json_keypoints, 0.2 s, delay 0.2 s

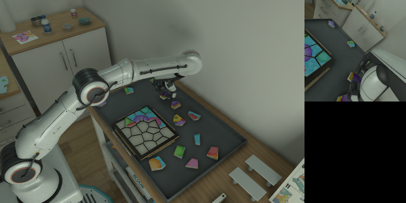R 734 67 41, 7 1 -100, -18 98 0, 13, tips 25 43 155, 25 90 157, 9 64 89, -14 60 80, -31 60 72. Base. Camera 194 -623 807, 41 61 -68, 82 -58 -3
{"arm": {"points": [726.6, 65.5, 160.4, 737.4, 50.9, 40.7, 731.5, 83.5, 40.8], "thumb": [24.8, 42.7, 154.6], "index": [24.9, 90.3, 156.7], "middle": [9.2, 64.0, 89.1], "ring": [-14.1, 60.2, 79.8], "little": [-31.2, 59.8, 72.1]}, "base": [0.0, 0.0, 0.000]}

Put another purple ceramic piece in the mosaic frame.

{"arm": {"points": [675.4, 27.8, 162.4, 681.5, 16.8, 42.6, 684.7, 36.6, 42.6], "thumb": [25.4, 48.8, 152.4], "index": [25.8, 84.5, 154.5], "middle": [9.3, 64.1, 89.1], "ring": [-14.3, 60.6, 79.6], "little": [-30.7, 59.7, 72.0]}, "base": [-0.1, 0.1, 0.000]}
